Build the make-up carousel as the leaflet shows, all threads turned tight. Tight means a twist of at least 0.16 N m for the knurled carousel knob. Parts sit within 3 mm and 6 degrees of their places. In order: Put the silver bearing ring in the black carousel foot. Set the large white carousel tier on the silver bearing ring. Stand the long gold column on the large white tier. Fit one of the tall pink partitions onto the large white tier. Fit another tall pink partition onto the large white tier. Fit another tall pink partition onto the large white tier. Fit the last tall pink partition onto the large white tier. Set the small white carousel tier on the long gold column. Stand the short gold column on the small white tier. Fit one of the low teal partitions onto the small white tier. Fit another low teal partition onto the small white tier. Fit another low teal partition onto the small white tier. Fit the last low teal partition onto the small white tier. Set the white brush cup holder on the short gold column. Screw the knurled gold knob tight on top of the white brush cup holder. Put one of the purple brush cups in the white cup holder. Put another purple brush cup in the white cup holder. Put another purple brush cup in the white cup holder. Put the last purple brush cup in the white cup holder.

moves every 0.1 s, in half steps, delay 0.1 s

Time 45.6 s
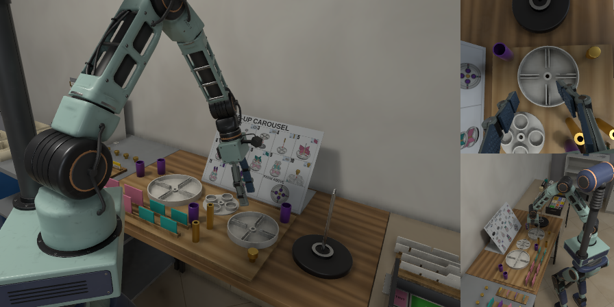C524 R514628468527596493475500403074e463493426

R406504549503474516500
R404508546502474517500
R404512544502474517500
R404518540502472517500
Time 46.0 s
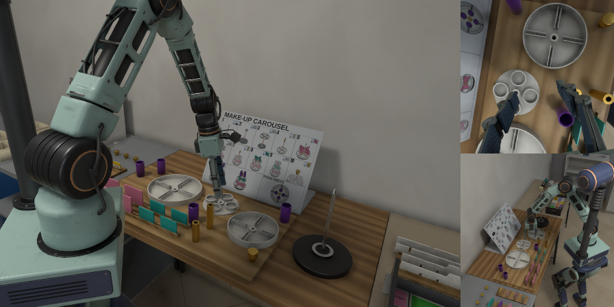C524 R493629478517599499495499400074e461493426

R403526533500472518500
R404532526499474516500
R409532524499474516500
R425528516499480512500e511520519
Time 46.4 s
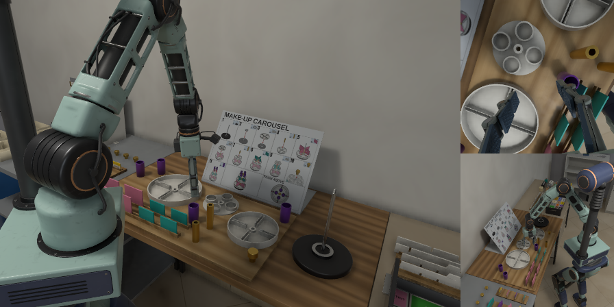C524 R472635485505600500516499401074e461497431

R452522510500488509500e511516513
R475512503e506508508
R494502501501498502500
hold
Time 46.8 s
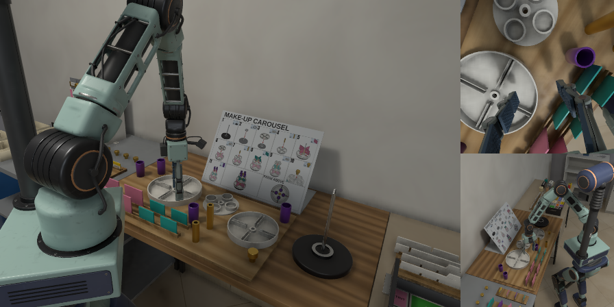C524 R462638487500600500524500403074e462499433

hold
R502526504500500500460
R503550507500500500460
R503556505498500501460
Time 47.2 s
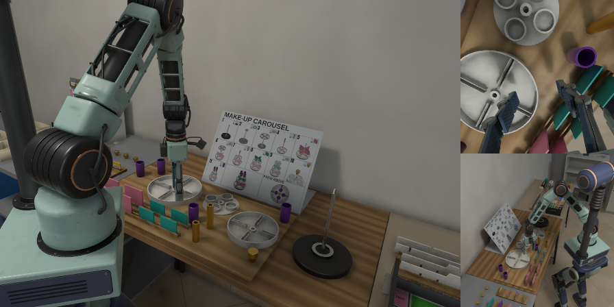C524 R463642487500600500525500403072e463502437

R501546502500500500460
R500526500502500499462
hold
hold
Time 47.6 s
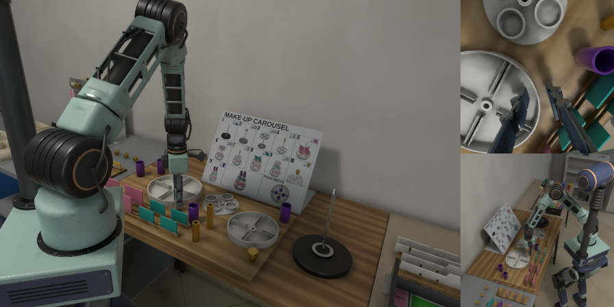C524 R463650488500600500524500403020e464506440

hold
R500500500500500500483
hold
hold
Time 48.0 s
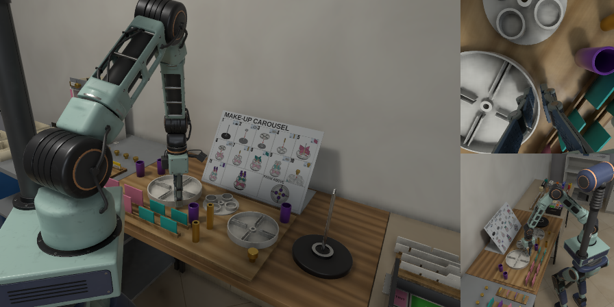C524 R463650488500600500524500403006e464506440

hold
hold
hold
R500496500
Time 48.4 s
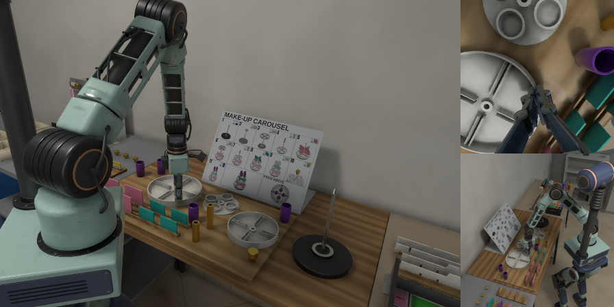C524 R463650488500600500524500403001e464506440

R502474499
R510452497
R537442485
R565442473
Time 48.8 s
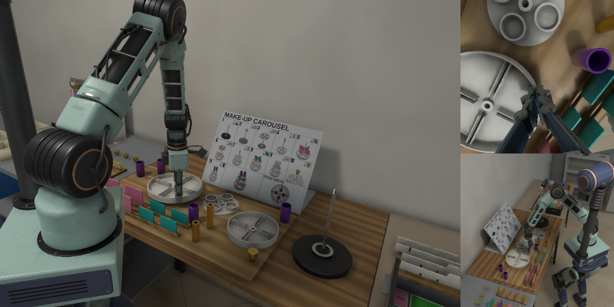C524 R465643487501600500525500403001e464501435

R579444466
R587446463
R590450461
R592454460
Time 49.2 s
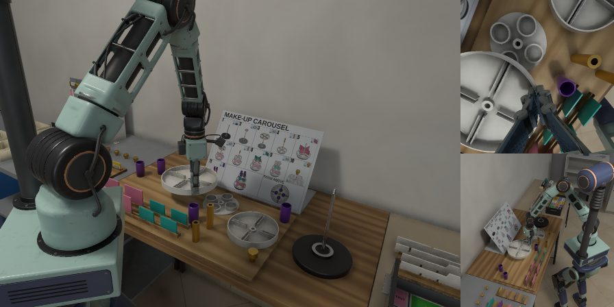C524 R483631480500600500525500403001e472495422

R592460460
R594462460
R596462459e531496454
R596462459
